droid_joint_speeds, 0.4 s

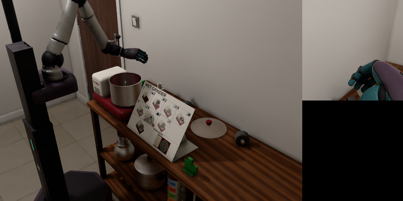R joints -2 33 1 121 53 -55 14, 591 -101 338, 69 -13 -71, 28 -85 44, 38, tips 15 21 124, 21 73 126, 4 73 125, -13 74 122, -27 76 110. Torso joints 835. Base. Camera -456 -1547 1054, 53 69 -50, 79 -62 -3

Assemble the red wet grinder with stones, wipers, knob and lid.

[0.00, 0.00, 0.00, 0.00, 0.00, 0.00, 0.00, 0.00, -0.001, -0.081, -0.004, 0.004, 0.080, -0.004, 0.005, 0.079, -0.001, 0.005, -0.085, -0.118, 0.016, -0.093, -0.086, 0.000, 0.000, 0.000, 0.000]
